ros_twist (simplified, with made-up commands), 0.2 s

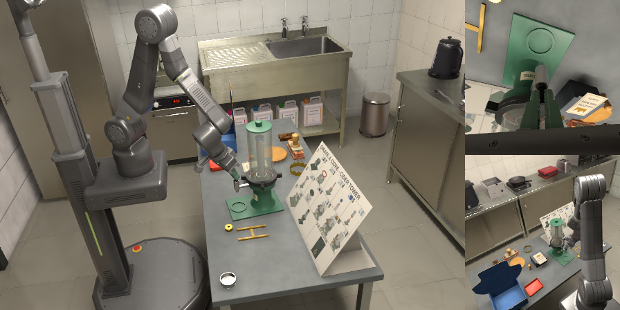R 436 -166 159, 39 21 -90, -48 87 -1, 5. Base. Camera 345 -1319 952, 7 85 -52, 99 -13 -8

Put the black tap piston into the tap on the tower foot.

twist: {linear: {x: 0.003, y: 0.000, z: -0.024}, angular: {x: 0.00, y: 0.00, z: 0.00}}
gripper: {position: 0.000}
cmd_vel: {linear: {x: 0.000, y: 0.000}, angular: {z: 0.00}}
